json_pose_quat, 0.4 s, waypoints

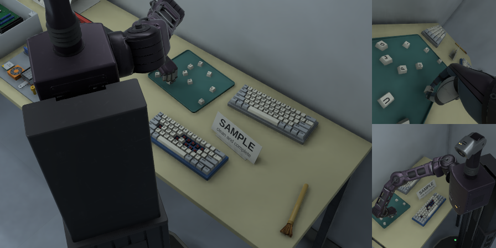R 432 -312 33, 0 1 -100, -85 -53 -1, 4, tips 13 27 104, 13 50 105, 6 37 57, -8 34 51, -18 33 46. Base. Camera -781 -10 1260, 62 -18 -76, -31 -95 -2
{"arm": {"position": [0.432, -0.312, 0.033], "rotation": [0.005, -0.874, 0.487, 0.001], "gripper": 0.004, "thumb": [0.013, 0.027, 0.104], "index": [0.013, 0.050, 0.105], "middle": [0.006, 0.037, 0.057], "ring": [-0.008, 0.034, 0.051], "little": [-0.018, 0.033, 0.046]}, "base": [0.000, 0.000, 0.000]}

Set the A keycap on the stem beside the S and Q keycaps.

{"arm": {"position": [0.398, -0.297, 0.069], "rotation": [0.004, -0.709, 0.705, -0.001], "gripper": 0.000, "thumb": [0.014, 0.034, 0.102], "index": [0.014, 0.044, 0.103], "middle": [0.006, 0.037, 0.054], "ring": [-0.008, 0.035, 0.049], "little": [-0.018, 0.034, 0.045]}}
